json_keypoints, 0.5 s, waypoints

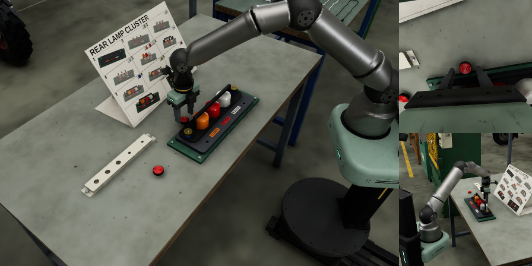R 674 18 37, 0 0 -100, -61 -79 0, 52. Base. Camera 566 834 810, 5 -69 -73, -100 -7 1
{"arm": {"points": [674.1, 17.9, 157.0, 696.2, 46.9, 37.2, 652.4, -9.9, 36.8]}, "base": [0.0, 0.0, 0.000]}

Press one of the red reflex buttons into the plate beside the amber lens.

{"arm": {"points": [674.7, 17.9, 141.5, 696.8, 46.8, 21.7, 652.9, -10.0, 21.4]}, "base": [-0.4, 0.3, 0.000]}
